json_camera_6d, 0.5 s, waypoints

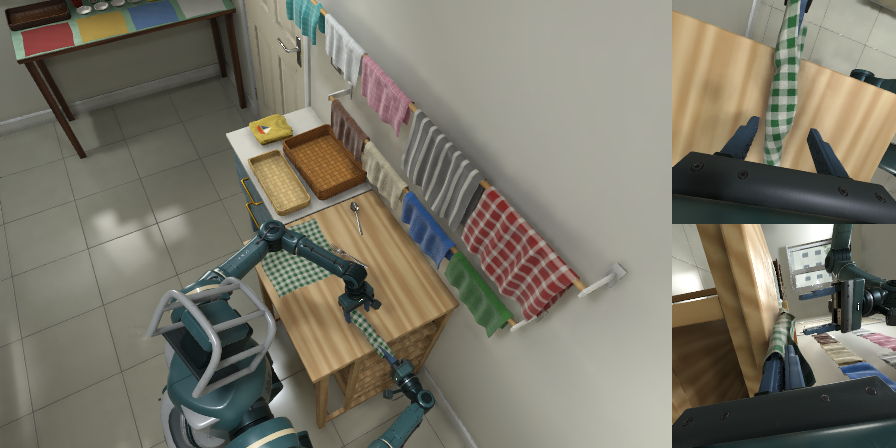R 159 418 1548, -55 -69 48, -2 -56 -83, 5. L 73 303 1558, 7 70 72, -83 44 -35, 67. Base. Camera 1510, 3 -59 -81
{"right": {"position": [0.159, 0.418, 1.548], "rotation": [-0.838, 0.459, -0.296, -0.016, -0.562, -0.827], "gripper": 0.005}, "left": {"position": [0.073, 0.303, 1.558], "rotation": [0.556, 0.568, -0.607, -0.828, 0.441, -0.346], "gripper": 0.067}, "base": [0.000, 0.000, 0.000]}

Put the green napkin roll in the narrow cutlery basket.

{"right": {"position": [0.159, 0.418, 1.548], "rotation": [-0.838, 0.459, -0.296, -0.014, -0.560, -0.829], "gripper": 0.005}, "left": {"position": [0.099, 0.343, 1.564], "rotation": [0.601, 0.565, -0.566, -0.797, 0.480, -0.367], "gripper": 0.067}, "base": [0.000, 0.000, 0.000]}
